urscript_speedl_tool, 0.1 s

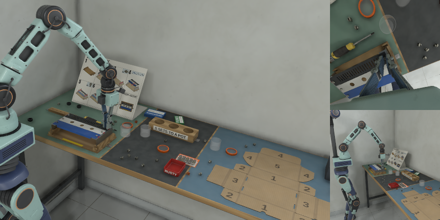R -208 872 1512, 0 100 0, 80 0 -60, 9. Base. Camera 962, 4 45 89, 100 -9 0

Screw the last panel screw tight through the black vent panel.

speedl(in_tool([0.000, 0.000, 0.000, 0.01, 0.01, 0.03]), a=5)
rq_move(255)
set_base([0.000, 0.000, 0.00])
